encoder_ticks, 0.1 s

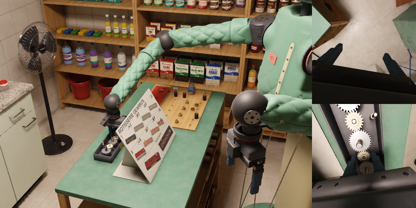R joints 74 45 -98 81 -99 69 -15, 857 -343 42, 0 0 -100, 80 -60 0, 36. L joints 116 76 -105 102 98 -98 26, 694 581 486, 0 0 -100, 0 100 0, 110. Torso joints 888. Base. Camera 1138 1199 1135, -27 -82 -50, -94 33 -3
2892,2564,928,2970,923,2828,1882,36,3369,2916,851,3211,3162,929,2340,110,888,0,0,2048

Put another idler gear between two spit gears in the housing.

2899,2566,924,2975,927,2831,1884,45,3369,2917,851,3211,3161,929,2340,110,889,0,0,2048
